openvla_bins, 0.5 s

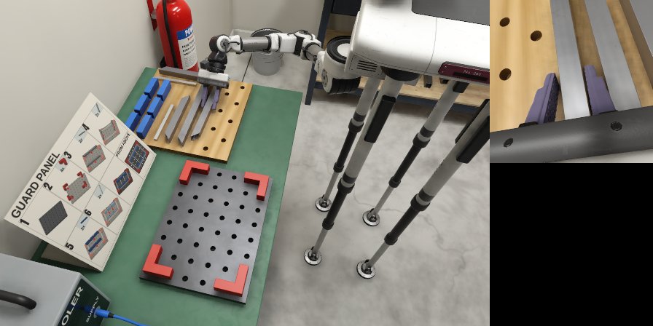R -133 -214 1324, -20 97 11, -97 -21 14, 32. Base. Camera 999, 0 -58 -82

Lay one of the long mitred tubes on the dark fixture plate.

128 128 128 128 129 127 0 128 128 128
